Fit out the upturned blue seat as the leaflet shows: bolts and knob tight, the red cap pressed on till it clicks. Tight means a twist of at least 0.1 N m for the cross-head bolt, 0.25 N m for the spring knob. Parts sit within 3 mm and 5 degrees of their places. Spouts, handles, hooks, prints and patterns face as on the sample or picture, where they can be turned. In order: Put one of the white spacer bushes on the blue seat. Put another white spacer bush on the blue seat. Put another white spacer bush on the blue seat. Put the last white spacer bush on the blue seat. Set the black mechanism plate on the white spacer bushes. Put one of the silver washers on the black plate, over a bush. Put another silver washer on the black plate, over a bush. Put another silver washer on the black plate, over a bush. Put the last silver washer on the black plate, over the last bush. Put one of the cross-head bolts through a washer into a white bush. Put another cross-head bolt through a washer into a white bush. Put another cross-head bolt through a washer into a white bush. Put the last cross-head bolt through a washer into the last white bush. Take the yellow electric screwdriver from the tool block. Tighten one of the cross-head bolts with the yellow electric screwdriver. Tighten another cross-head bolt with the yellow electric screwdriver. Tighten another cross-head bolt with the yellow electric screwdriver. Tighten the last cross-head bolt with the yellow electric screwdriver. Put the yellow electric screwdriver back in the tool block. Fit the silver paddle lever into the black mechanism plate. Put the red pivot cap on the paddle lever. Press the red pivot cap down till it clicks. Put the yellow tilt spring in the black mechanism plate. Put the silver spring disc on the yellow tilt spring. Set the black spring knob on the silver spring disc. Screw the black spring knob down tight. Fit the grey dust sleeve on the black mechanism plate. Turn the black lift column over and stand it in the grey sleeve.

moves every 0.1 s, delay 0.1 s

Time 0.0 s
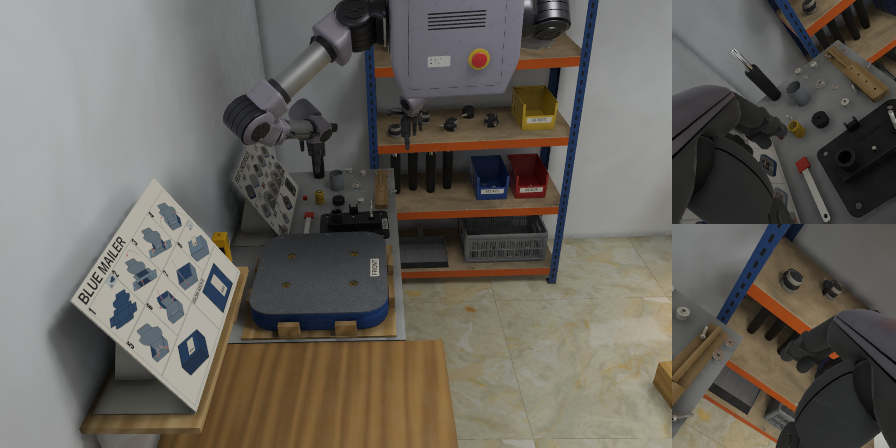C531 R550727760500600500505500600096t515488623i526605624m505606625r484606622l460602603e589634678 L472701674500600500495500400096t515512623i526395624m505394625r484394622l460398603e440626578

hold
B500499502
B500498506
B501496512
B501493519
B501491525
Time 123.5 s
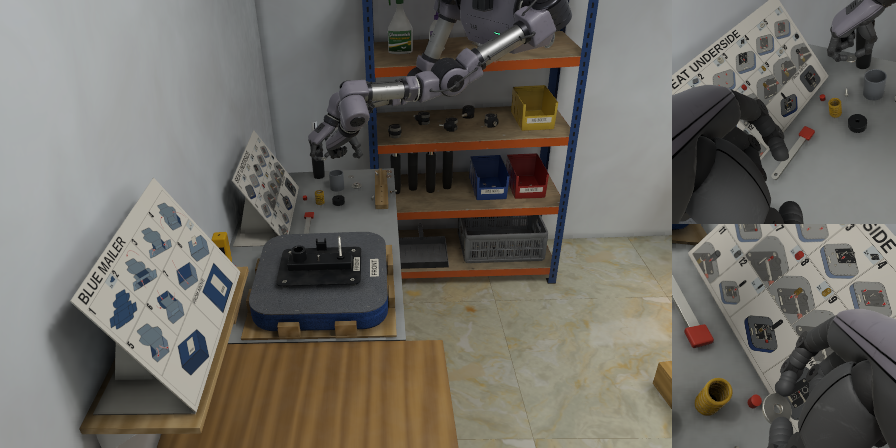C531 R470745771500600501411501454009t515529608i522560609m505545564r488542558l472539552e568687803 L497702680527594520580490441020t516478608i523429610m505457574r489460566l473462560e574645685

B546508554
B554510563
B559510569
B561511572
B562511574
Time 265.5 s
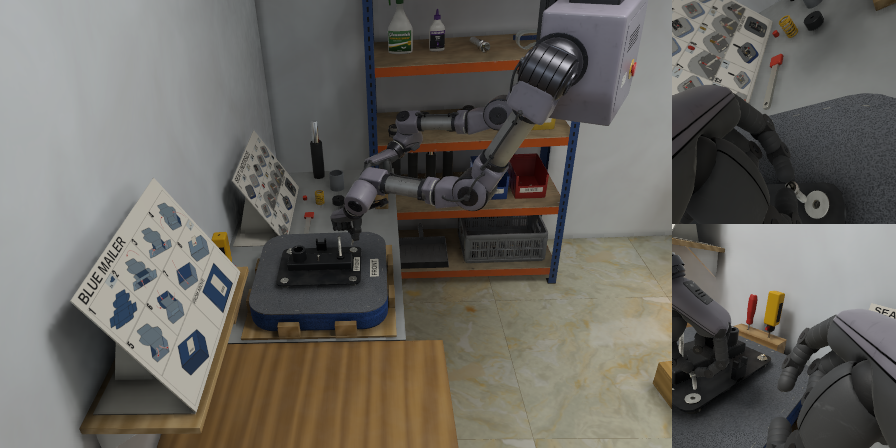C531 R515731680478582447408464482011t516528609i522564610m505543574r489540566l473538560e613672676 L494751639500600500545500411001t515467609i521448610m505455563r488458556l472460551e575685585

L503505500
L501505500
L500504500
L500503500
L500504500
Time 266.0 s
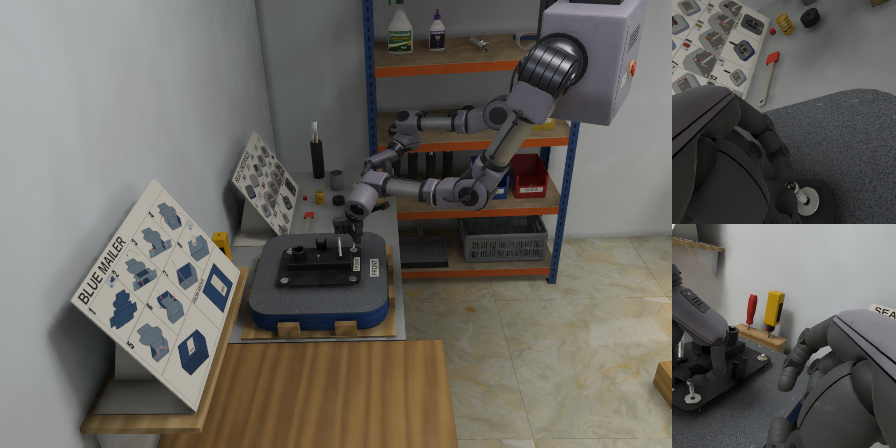C531 R515731680478582447408464482011t516528609i522564610m505543574r489540566l473538560e613672676 L496753639500600500545500411001t515467609i521448610m505455563r488458556l472460551e575685585

L500504500
L499503500
L500503500t502493496i500505497
L500503500
L500503500500500499500
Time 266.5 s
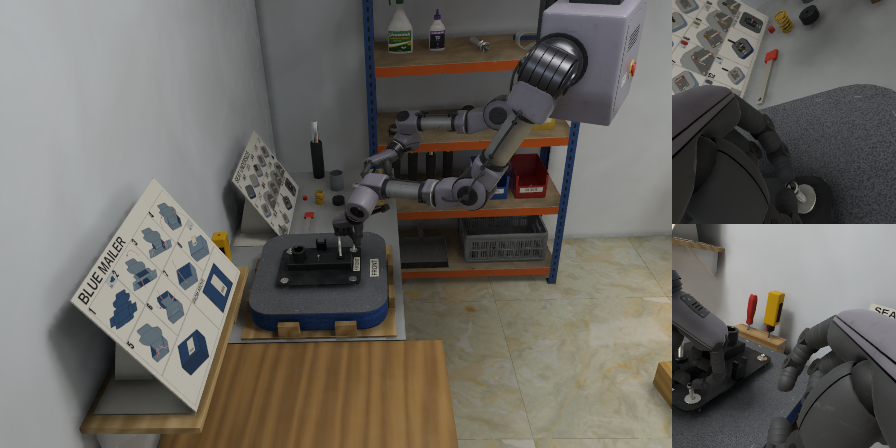C531 R515731680478582447408464482011t516528609i522564610m505543574r489540566l473538560e613672676 L495755639500600500545500411001t515467609i521448610m505455563r488458556l472460551e575684585

L499503500500500497500
L498505499501500494500
L497504499502500492500
L496504499503500490500
L496505499502500491500
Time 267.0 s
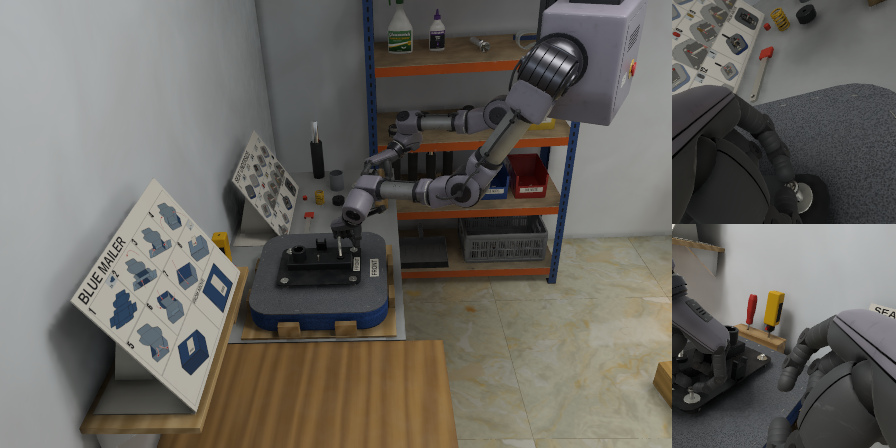C531 R515731680478582447408464482011t516528609i522564610m505543574r489540566l473538560e613672676 L495757639508600501545498411000t516467608i521448610m505455563r488458556l472460551e570682586

L497505499501500493500
L499505500
L500504501
L501504501
Lt501494498
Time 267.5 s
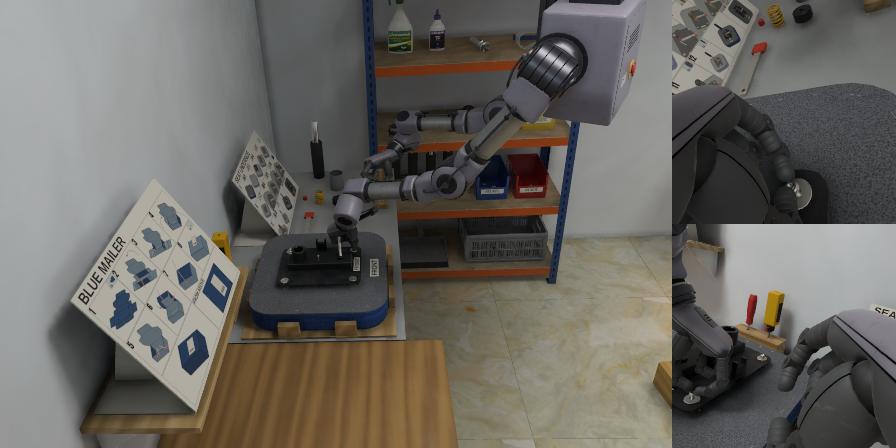C531 R515731680478582447408464482011t516528609i522564610m505543574r489540566l473538560e613672676 L494760639518598503545495411000t516467608i521448610m505455563r488458556l472460551e562677588

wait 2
Lt501496498i500504497
Lt500499499i500501499
Lt500501500i500499500
hold
L500500500t500502500i500498500
Lt500503500i500495500m500501503r500501503l500501502
Lt500506500i501491499m500501506r500501505l501502505
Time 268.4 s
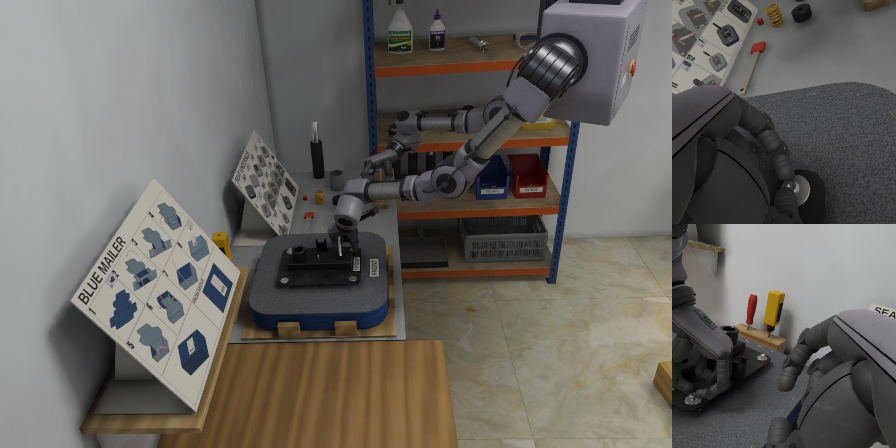C531 R515731680478582447408464482011t516528609i522564610m505543574r489540566l473538560e613672676 L494760639518598503545495411002t516468608i521446610m505455563r488458556l472460551e562677588

Lt500508500i501489499r500501505l501502506
Lt500506500m500500506r500501506l500501505
Lt500502500m500500506r500501505l500500504
Lt500499500i500499500r500501504
Lt500497500
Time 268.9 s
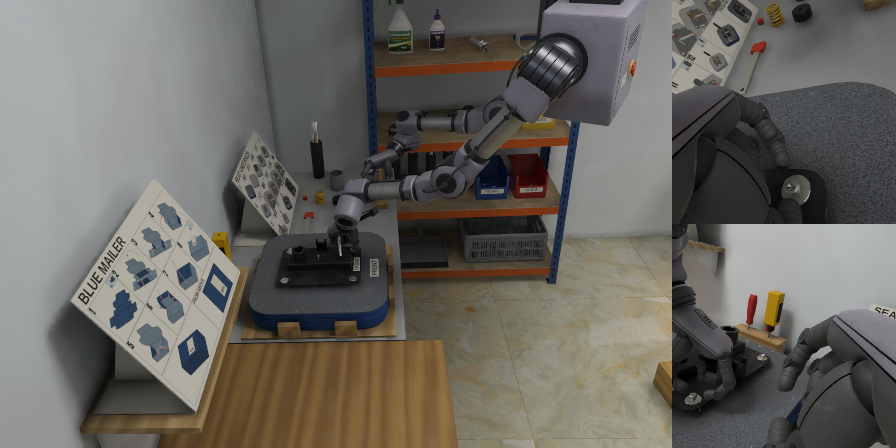C531 R515731680478582447408464482011t516528609i522564610m505543574r489540566l473538560e613672676 L494760639518598503545495411015t516475608i523434609m505456571r489460564l473462558e562677588

L500498500t500498500
L500488500
L500478500500500499500
L501467500
L500460498500499500500
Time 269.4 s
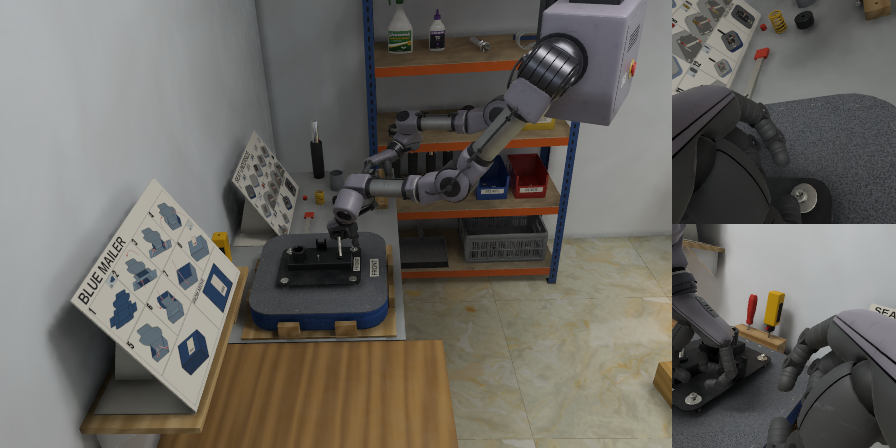C531 R515731680478582447408464482011t516528609i522564610m505543574r489540566l473538560e613672676 L494754639518598503545495411013t516473608i523434609m505456574r489460566l473462559e564679587

L501459491500497500500
L501464481498495500500
L502472467497491501500
L505481457496488502500
L509483452495487502500
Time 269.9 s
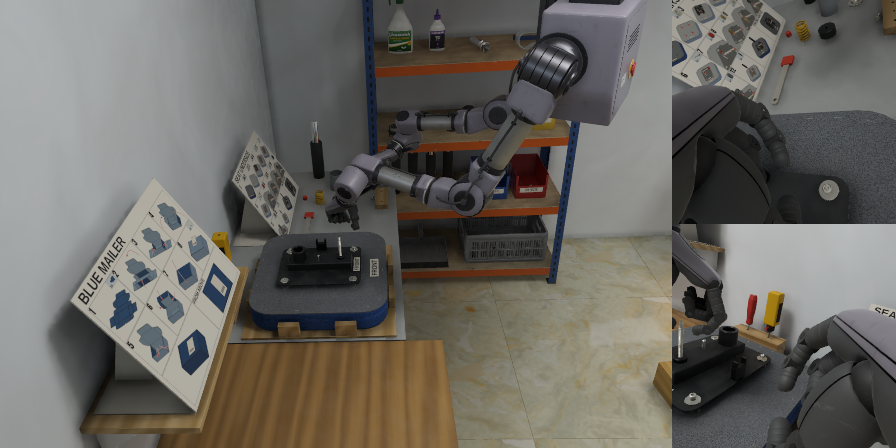C531 R515730680478582447408464482011t516528609i522564610m505543574r489540566l473538560e613672676 L494736631516599503552494415013t516473608i523434609m505456574r489460566l473462559e571684577

L511480453495487503500
L514477457496487503500
L519474460497488503500
L522471465498489504500
L525468468498490505500
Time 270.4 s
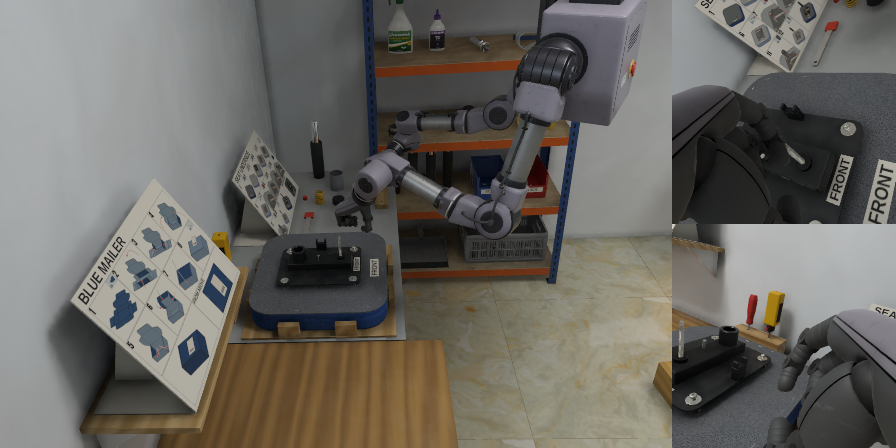C531 R515731680478582447408464482011t516528609i522564610m505543574r489540566l473538560e613672676 L500724607510599499571492430013t516473608i523434609m505456574r489460566l473462559e583689555

L527467474499491504500
L527467478500492504500
L524472484500493503500
L521477489501495502500
L515483493501497501500
